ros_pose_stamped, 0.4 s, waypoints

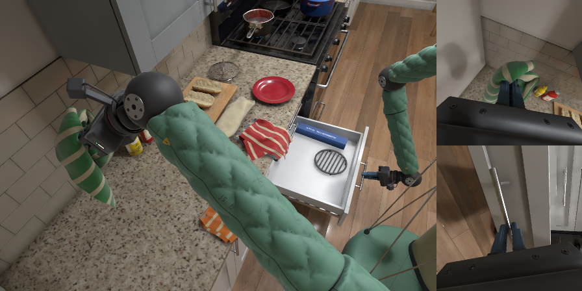R 182 -380 39, 82 -36 -44, 41 -17 90, 12. L 1112 177 982, 84 -14 -53, -16 -99 0, 4. Base. Camera 796 518 1366, 11 -64 -76, -99 -7 -8
right_pose: {position: {x: 0.1823, y: -0.3800, z: 0.0392}, orientation: {x: 0.708, y: 0.468, z: 0.290, w: 0.443}}
right_gripper: {position: 0.0117}
left_pose: {position: {x: 1.1125, y: 0.1770, z: 0.9822}, orientation: {x: 0.872, y: -0.070, z: 0.483, w: 0.040}}
left_gripper: {position: 0.0036}
base: {forward: 0.0000, left: 0.0000, turn_left: 0.000}

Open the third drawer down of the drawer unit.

right_pose: {position: {x: 0.1824, y: -0.3795, z: 0.0390}, orientation: {x: 0.708, y: 0.468, z: 0.290, w: 0.442}}
right_gripper: {position: 0.0457}
left_pose: {position: {x: 1.1124, y: 0.1770, z: 0.9824}, orientation: {x: 0.872, y: -0.070, z: 0.483, w: 0.041}}
left_gripper: {position: 0.0010}
base: {forward: 0.0001, left: 0.0000, turn_left: 0.000}
